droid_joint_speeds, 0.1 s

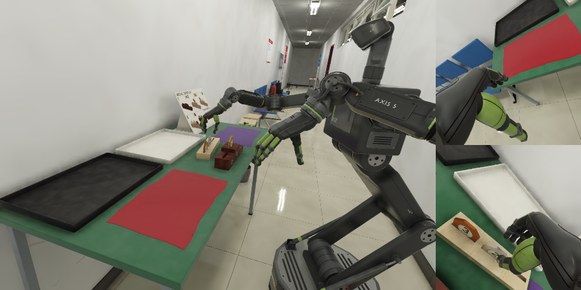R joints 68 42 -60 80 50 -70 35, 635 -273 893, 1 0 -100, 100 -3 1, 34, tips 15 22 124, 21 71 126, 4 72 125, -13 71 121, -28 74 109. L joints 90 83 -73 125 74 -76 43, 427 336 998, 0 0 -100, -100 0 0, 96, tips 15 12 123, 21 -106 124, 4 -106 125, -13 -107 122, -28 -104 102. Torso joints 360. Base. Camera 602 916 1235, -1 -94 -33, -100 -1 6

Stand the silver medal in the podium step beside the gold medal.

[-0.01, 0.00, 0.00, 0.00, 0.00, 0.01, 0.00, 0.67, 0.000, 0.026, 0.006, 0.000, -0.030, 0.000, 0.000, -0.027, -0.004, 0.000, -0.020, 0.000, 0.004, -0.023, 0.000, 0.00, 0.00, 0.00, 0.00, 0.00, 0.00, 0.00, 0.00, 0.000, 0.000, 0.000, 0.000, 0.000, 0.000, 0.000, 0.000, 0.000, 0.000, 0.000, 0.000, 0.000, 0.000, 0.000, 0.000, 0.000, 0.000, 0.00]
